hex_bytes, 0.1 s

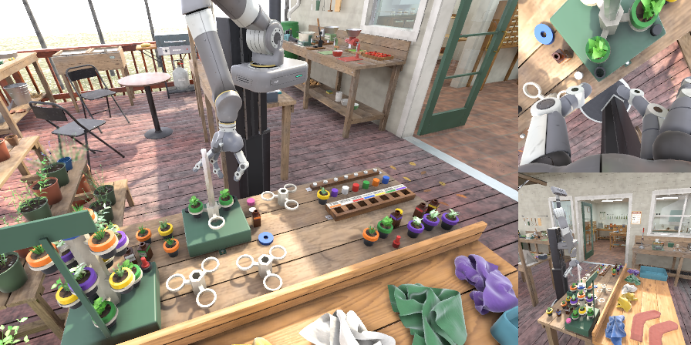R -131 568 844, -5 99 -16, -94 1 35, 45, tips 0 -36 176, 30 125 157, 0 33 178, -30 125 156. Base. Camera 1520, -1 55 83, 100 2 0

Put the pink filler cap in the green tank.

71D75C8BD7E077E966B36800800800800800800800800800800800800800800800
